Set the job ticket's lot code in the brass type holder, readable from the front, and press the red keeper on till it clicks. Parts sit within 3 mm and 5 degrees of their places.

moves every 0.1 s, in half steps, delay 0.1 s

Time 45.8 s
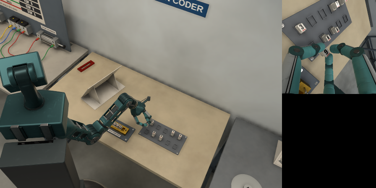C549 R528808456558575468490467406014t500481652i510505649m485508652e448790418

R389502498
R391504498
R404516497498502502500
R422530497
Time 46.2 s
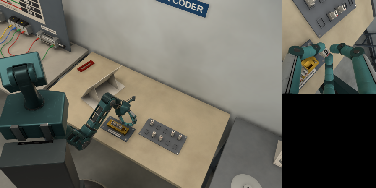C549 R508809456558575468490467406014t500481652i510505649m485508652e438794414

R453540497
R479542498m504496498
R496528499m504496498
R500512500m504496498
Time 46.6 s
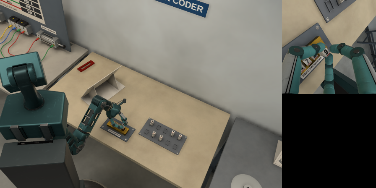C549 R497816455557575467490466406014t500481652i510505649m485508652e431797409

Rm504496498
Rm504496498
Rm504496498
R500502500502504500500m504496498
R502506502m504495498
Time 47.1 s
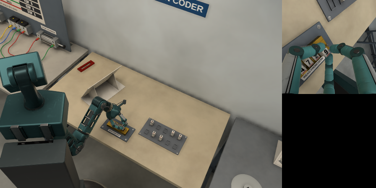C549 R497817455557575467490466406014t500481652i509505649m485508652e431797408

R500508502502504500500m504495498
R500510500500502500500m504495498
R500510498m504495498
R500508500m504495497
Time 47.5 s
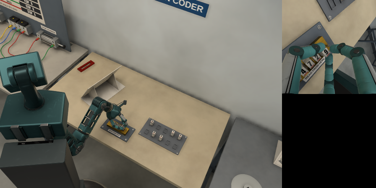C549 R497819455556576466487467406014t500481652i510505649m485508652e430797408

Rm504495497
Rm504495497
Rm504495498
Rm504495498
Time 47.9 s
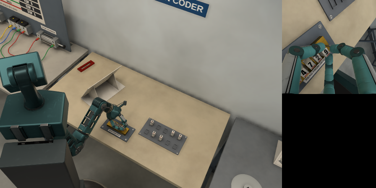C549 R497820455556576466487467406014t500481652i510505649m486508652e430797408

R500502500t500503499m503496498
R500508500t500501500m501499499
R500514500t500499500i501500500m499500500
R500514500t500499500i501501500m499501500
